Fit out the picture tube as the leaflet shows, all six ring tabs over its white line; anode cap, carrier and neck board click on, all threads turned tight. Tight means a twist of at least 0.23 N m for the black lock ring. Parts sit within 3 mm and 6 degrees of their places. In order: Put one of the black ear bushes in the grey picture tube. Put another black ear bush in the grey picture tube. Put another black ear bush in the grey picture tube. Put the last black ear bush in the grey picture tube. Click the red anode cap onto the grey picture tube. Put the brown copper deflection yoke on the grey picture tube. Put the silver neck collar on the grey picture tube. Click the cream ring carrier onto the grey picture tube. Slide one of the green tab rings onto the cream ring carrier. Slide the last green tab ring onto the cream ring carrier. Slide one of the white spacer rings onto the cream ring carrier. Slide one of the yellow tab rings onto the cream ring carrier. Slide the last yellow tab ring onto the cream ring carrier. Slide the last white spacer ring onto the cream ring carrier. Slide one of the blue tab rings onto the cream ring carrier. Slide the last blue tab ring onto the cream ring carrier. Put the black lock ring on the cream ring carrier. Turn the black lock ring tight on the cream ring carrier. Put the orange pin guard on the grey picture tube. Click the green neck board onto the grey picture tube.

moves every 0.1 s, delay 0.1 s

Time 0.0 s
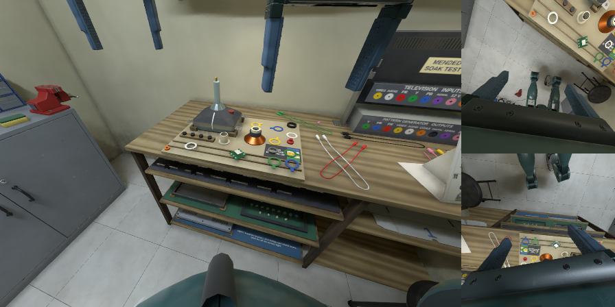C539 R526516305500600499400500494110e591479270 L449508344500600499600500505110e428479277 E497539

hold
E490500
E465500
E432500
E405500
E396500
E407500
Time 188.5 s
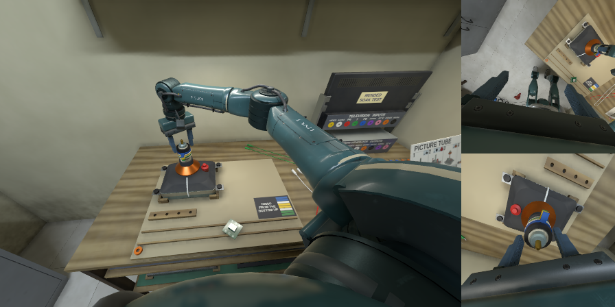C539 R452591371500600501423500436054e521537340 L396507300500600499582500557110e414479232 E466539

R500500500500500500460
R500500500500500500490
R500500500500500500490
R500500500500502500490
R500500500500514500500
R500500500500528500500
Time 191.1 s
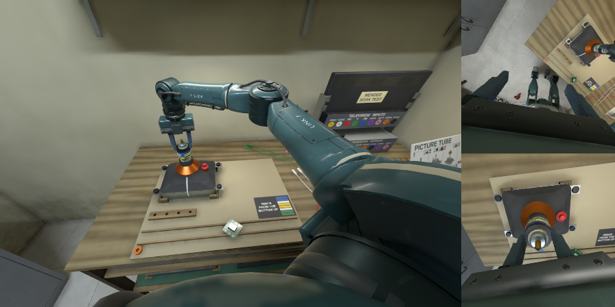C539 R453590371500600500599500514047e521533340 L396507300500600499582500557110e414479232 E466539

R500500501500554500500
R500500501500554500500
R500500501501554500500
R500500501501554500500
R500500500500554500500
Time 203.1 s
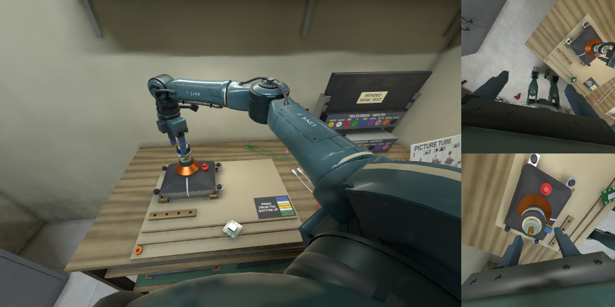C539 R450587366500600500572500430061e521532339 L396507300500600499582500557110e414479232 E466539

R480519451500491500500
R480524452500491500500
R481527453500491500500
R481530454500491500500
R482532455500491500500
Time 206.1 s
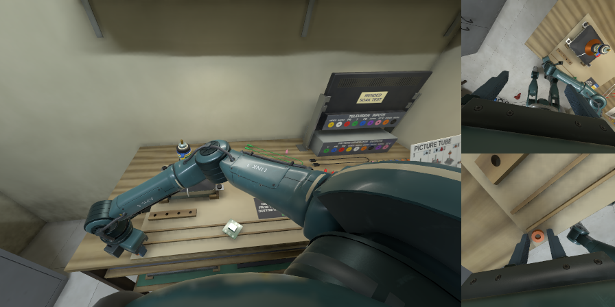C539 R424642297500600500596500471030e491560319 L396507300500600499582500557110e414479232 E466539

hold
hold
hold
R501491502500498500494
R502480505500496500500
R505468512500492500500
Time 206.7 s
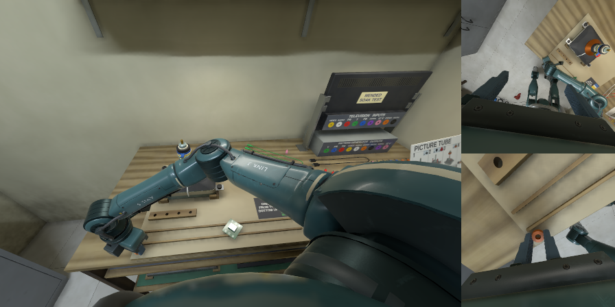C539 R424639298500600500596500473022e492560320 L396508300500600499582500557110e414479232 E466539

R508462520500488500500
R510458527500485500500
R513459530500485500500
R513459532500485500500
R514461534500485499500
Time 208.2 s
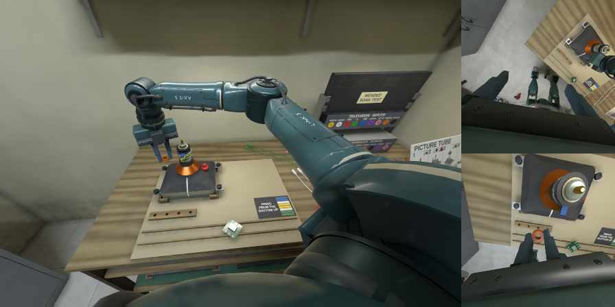C539 R445584351499600500587501550022e519531339 L396508300500600499582500557110e414479232 E466539

R517482542500486500500
R515487538501487500500
R511495528501490499500
R507501518501494499500
R503503508500497500500
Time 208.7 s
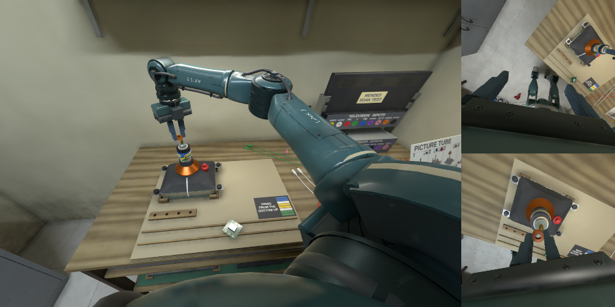C539 R452577370500600500574500567022e521529339 L396507300500600499582500557110e414479232 E466539

hold
hold
hold
R500502500
R499504500
R499508501
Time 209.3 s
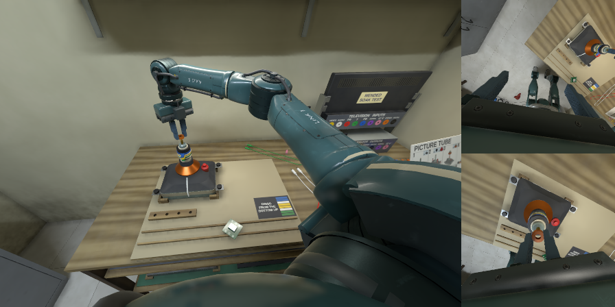C539 R453578371499600500573501568022e521529339 L396507300500600499582500557110e414479232 E466539

R499511500
R500512500
R501511500
R500509500
R500506500
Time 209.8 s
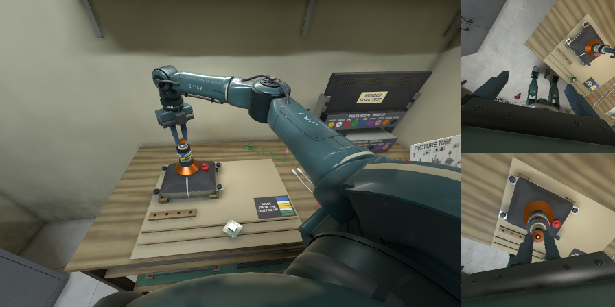C539 R452583371499600500573501568022e521532339 L396508300500600499582500557110e414479232 E466539

hold
R500501500
hold
hold
R500501500500500500512
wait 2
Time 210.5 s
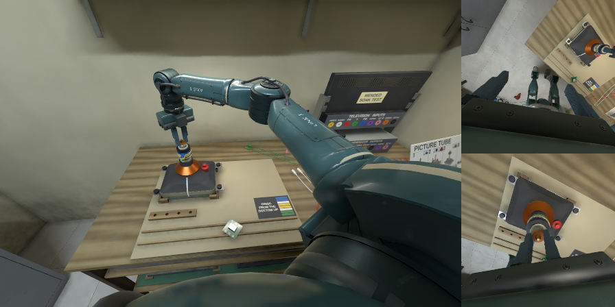C539 R452584371499600500573501568024e521532340 L396508300500600499582500557110e414479232 E466539

hold
R500496500
R501490499
R505489494500499500500
R512496487501498500500
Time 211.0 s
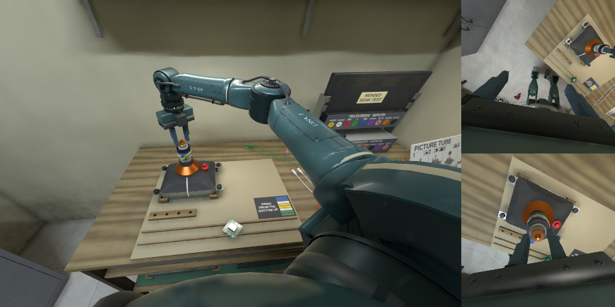C539 R453583371499600500573501568034e521532339 L396508300500600499582500557110e414479232 E466539

R520507478500498500500
R526518471500497500500e539502507
R529526467500496499500
R531530465500496499500
R531532465499496500510
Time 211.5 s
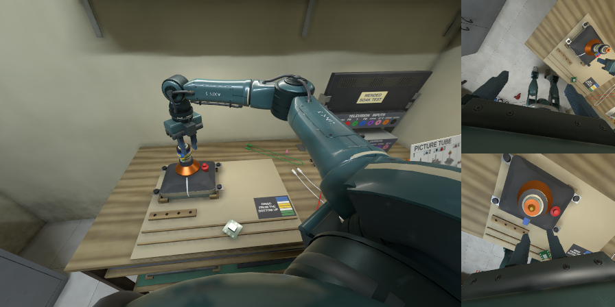C539 R463588359499600501569500572034e537532343 L396507300500600499582500557110e414479232 E466539

R531533465499496500500
R530533466500496500500
R529534466500496499500
R529535467500496499500
R529535467499496500500
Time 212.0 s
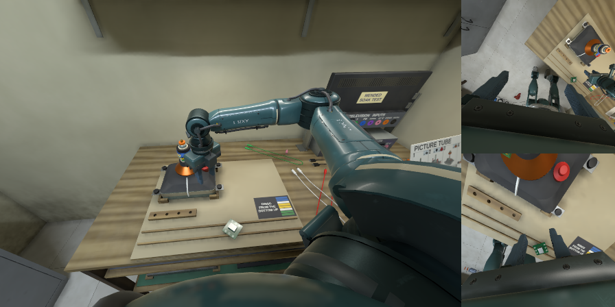C539 R479605341500600501564500577044e554539343 L396507300500600499582500557110e414479232 E466539

R529535467499496500500
R529535467500496500500e517511495
R527535469500496500500e515512495
R526534470500496500500
R522529475500497499500
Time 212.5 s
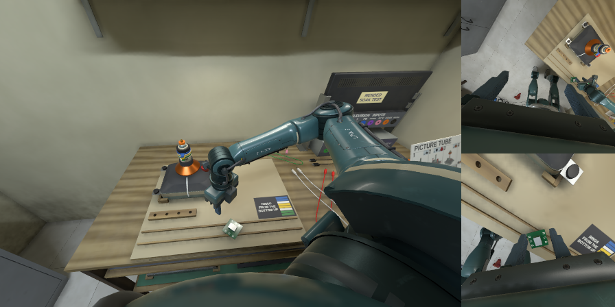C539 R494623324500600501559500581044e565546340 L396507300500600499582500557110e414479232 E466539

R516521482500498499500
R509512490
R504505496
hold
hold
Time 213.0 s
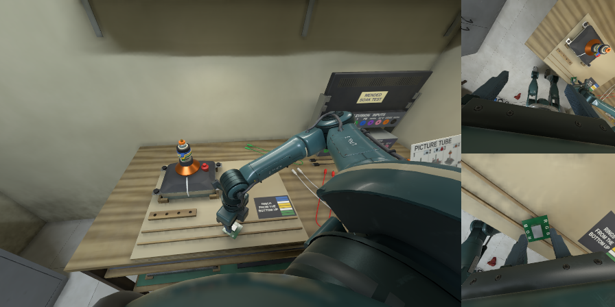C539 R502632315500600501556499583044e568551339 L396507300500600499582500557110e414479232 E466539

hold
R499505500500499500500
R498511499499498501500
R499514499
R500513499500499500500
R500509500
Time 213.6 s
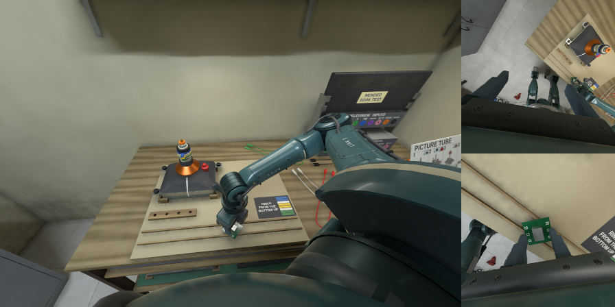C539 R501636315500600499555501584044e567552339 L396507300500600499582500557110e414479232 E466539

R500506500
hold
hold
hold
R500500500500500500460
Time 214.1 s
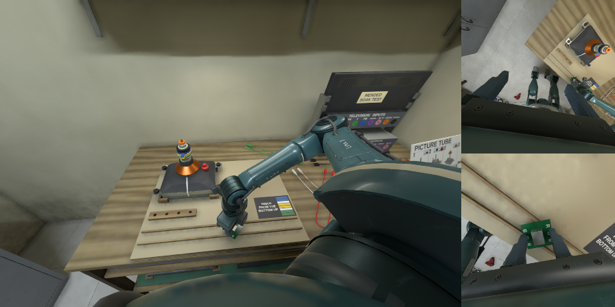C539 R501639315500600500554500584044e566554339 L396507300500600499582500557110e414479232 E466539

R500500500500500500460
R500500500500500500462
hold
hold
hold
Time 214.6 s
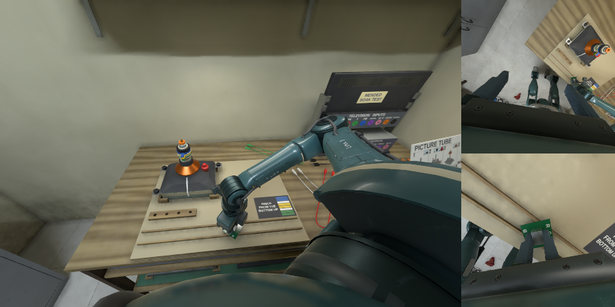C539 R501639315500600500554500584019e566554339 L396507300500600499582500557110e414479232 E466539

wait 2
R498489502500499500500
R496477504500497500500
R490465511500493500500e499480503
R485458518500491500500e496476504
R480454524500489500500
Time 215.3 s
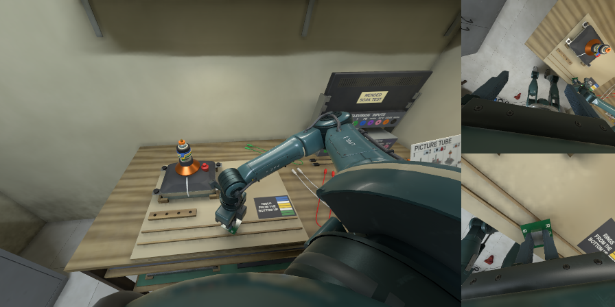C539 R499630317500600500550500587019e567550339 L396507300500600499582500557110e414479232 E466539

R477455526500489500500
R475456527500489500500
R474458528500489500500
R474459530500489500500
R473460531500489500500
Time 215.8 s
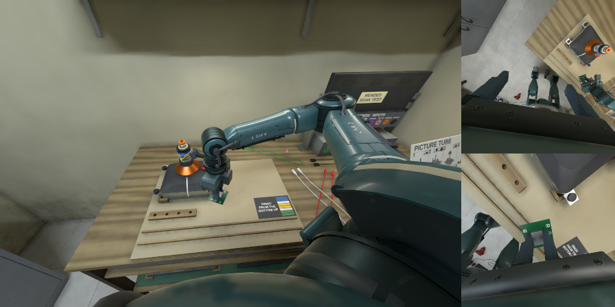C539 R487607331500600500532500595019e561539341 L396507300500600499582500557110e414479232 E466539

R472462532500489500500
R471464533500488500500e472483502
R470466534500488500500
R469467535501489500500
R469470536501489500500
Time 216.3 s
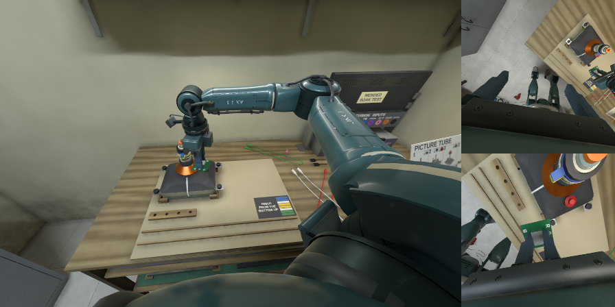C539 R473588348500600499512501599019e548531343 L396507300500600499582500557110e414479232 E466539

R468472537501489500500
R469478537500490500500
R471484534501491500500
R478493526501493500500
R486500517501495500500
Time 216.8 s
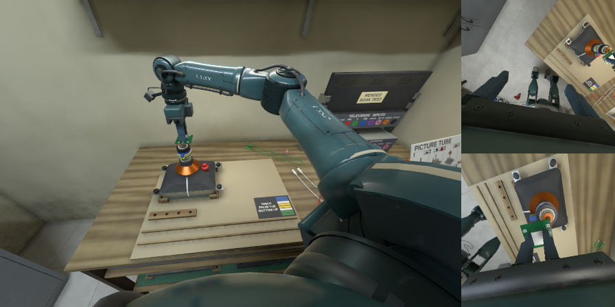C539 R456575366500600499493501600019e526526340 L396507300500600499582500557110e414479232 E466539

R494503509
hold
hold
hold
R500502500
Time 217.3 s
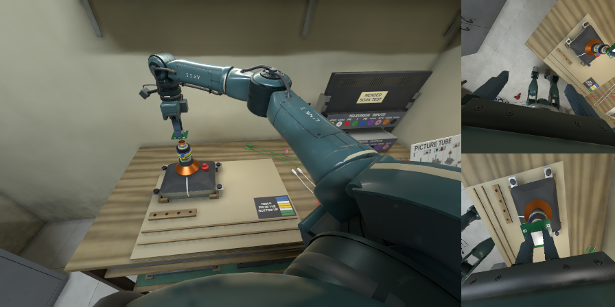C539 R452575371500600500489500599019e520527338 L396507300500600499582500557110e414479232 E466539

R500504500500501500500
R500508500
R500510500
R500512500
R500512500
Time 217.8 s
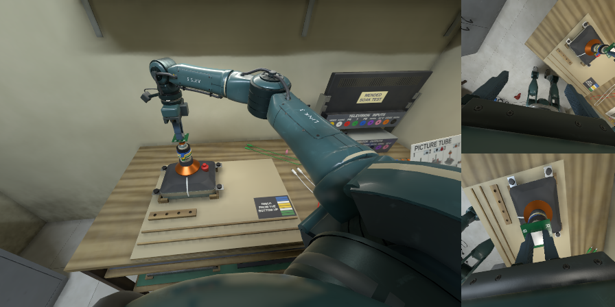C539 R452578371500600500490500599019e520528339 L396507300500600499582500557110e414479232 E466539

R500512500
R500515500
R500516500
hold
hold
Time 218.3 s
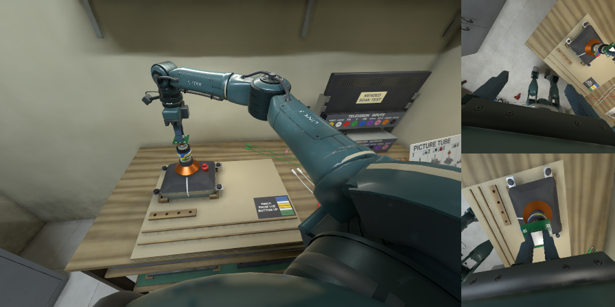C538 R452580372499600501490499599019e520529340 L396507300500600500582500557110e414479233 E466539

R500511500
R500506500
R500502500
R500499500
R499498500
hold
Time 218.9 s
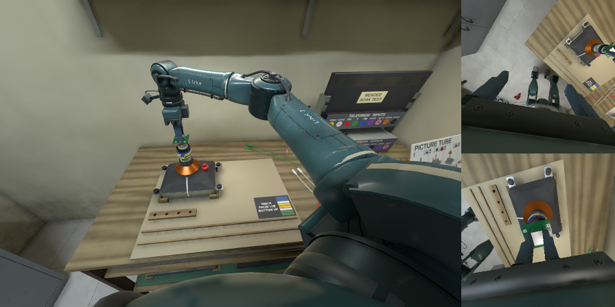C539 R452579371499600500490500599019e521529339 L396507300500600499582500557110e414479232 E466539

hold
R500500500500500500500
hold
hold
hold
R500500500500500500520
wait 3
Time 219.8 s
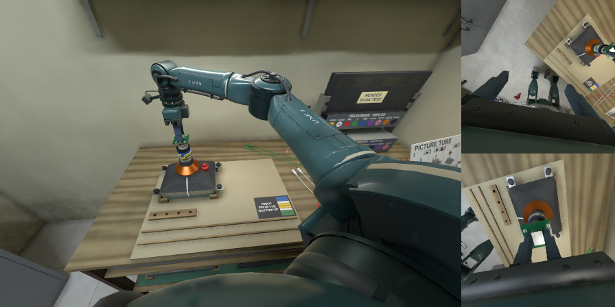C539 R452579371499600500490500599028e521529339 L396507300500600499582500557110e414479232 E466539

hold
hold
hold
R500492500
R500483499
R502479495
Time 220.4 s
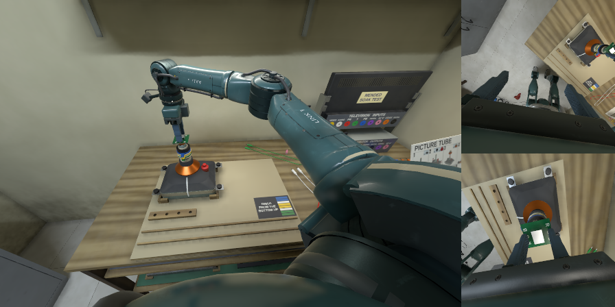C539 R453577371499600500490500599039e521529339 L396507300500600499582500557110e414479232 E466539

R507483491
R517487481500500499500
R526490471
R531492465
R532495464
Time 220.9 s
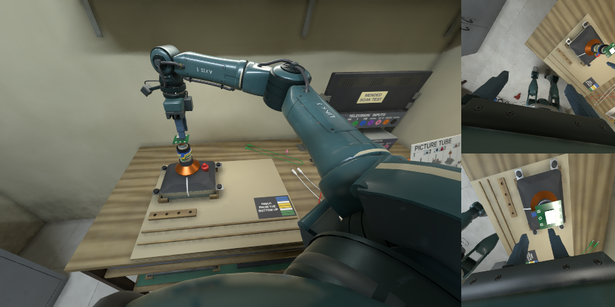C539 R460570362500600501490499599039e530524340 L396507300500600499582500557110e414479232 E466539

R526498470
R518500479
R509501488
hold
hold
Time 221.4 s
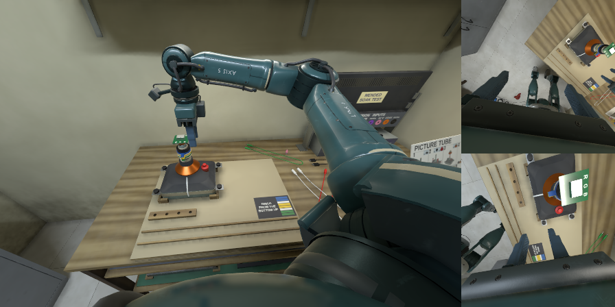C539 R470569350500600501490499599039e544524342 L396507300500600499582500557110e414479232 E466539

hold
hold
hold
hold
hold
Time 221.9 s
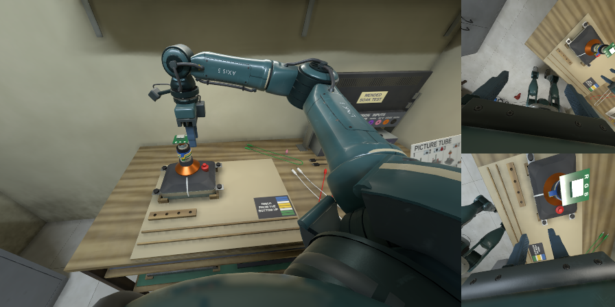C539 R470569350500600500490500599039e544524342 L396507300500600499582500557110e414479232 E466539

hold
hold
hold
hold
hold
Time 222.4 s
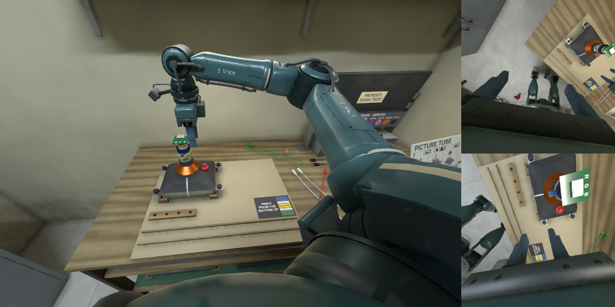C539 R470569350500600500490500599039e544524342 L396507300500600499582500557110e414479232 E466539

done
